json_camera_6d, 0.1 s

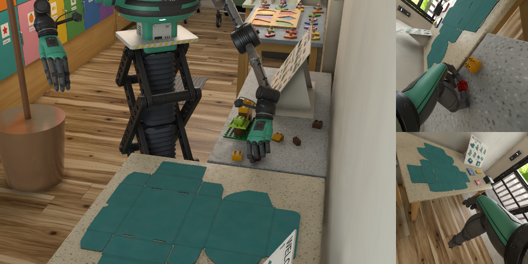R -421 -160 1631, -1 90 44, 44 40 -81, 96, tips 15 -12 123, 21 106 124, 4 106 125, -13 107 122, -28 104 102. L 197 94 1749, 13 93 35, 45 -37 81, 15, tips 17 -26 106, 18 -67 107, 6 -43 69, -10 -40 61, -21 -40 55. Base. Camera 843, 2 -90 -44
{"right": {"position": [-0.421, -0.160, 1.631], "rotation": [0.899, -0.180, 0.400, 0.438, 0.399, -0.805], "gripper": 0.096, "thumb": [0.015, -0.012, 0.123], "index": [0.021, 0.106, 0.124], "middle": [0.004, 0.106, 0.125], "ring": [-0.013, 0.107, 0.122], "little": [-0.028, 0.104, 0.102]}, "left": {"position": [0.197, 0.094, 1.749], "rotation": [-0.883, -0.054, 0.466, 0.451, -0.369, 0.813], "gripper": 0.015, "thumb": [0.017, -0.026, 0.106], "index": [0.018, -0.067, 0.107], "middle": [0.006, -0.043, 0.069], "ring": [-0.010, -0.040, 0.061], "little": [-0.021, -0.040, 0.055]}, "base": [0.000, 0.000, 0.000]}

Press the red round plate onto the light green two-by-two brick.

{"right": {"position": [-0.421, -0.159, 1.631], "rotation": [0.899, -0.180, 0.400, 0.439, 0.399, -0.805], "gripper": 0.096, "thumb": [0.015, -0.012, 0.123], "index": [0.021, 0.106, 0.124], "middle": [0.004, 0.106, 0.125], "ring": [-0.013, 0.107, 0.122], "little": [-0.028, 0.104, 0.102]}, "left": {"position": [0.196, 0.096, 1.751], "rotation": [-0.882, -0.055, 0.467, 0.453, -0.372, 0.810], "gripper": 0.000, "thumb": [0.018, -0.034, 0.103], "index": [0.019, -0.058, 0.104], "middle": [0.006, -0.043, 0.066], "ring": [-0.010, -0.040, 0.059], "little": [-0.021, -0.040, 0.053]}, "base": [0.000, 0.000, 0.000]}
